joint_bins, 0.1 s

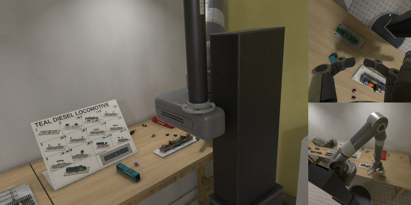R joints 53 48 14 127 -74 22 -107, 340 -266 62, -9 -7 -99, -59 81 0, 20, tips 0 -23 158, 30 125 157, 0 20 160, -30 125 156. Torso joints 962. Base. Camera -531 580 596, 82 -50 -29, -54 -84 -9

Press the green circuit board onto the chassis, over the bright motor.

129 128 123 128 115 123 110 34 128 128 128 128 128 128 128 128 128 128 128 128 128 128 128 128
